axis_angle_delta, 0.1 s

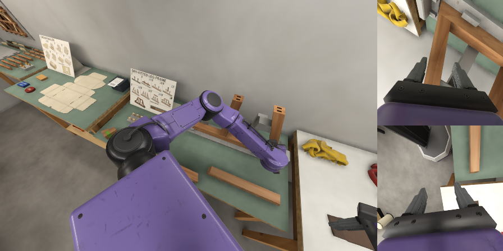R 389 -245 347, -26 5 -97, 86 47 -20, 68. L 639 34 213, 81 18 -55, -45 80 -40, 64. Base. Head 52 54. Camera 95 57 808, 36 46 -81, 79 -62 0

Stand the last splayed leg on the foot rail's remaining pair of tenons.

right position: 0.0 0.1 0.0
left position: -5.2 4.2 -2.3; rotation: -0.75 0.29 0.60 20.6
base: 0.0 0.0 0.0
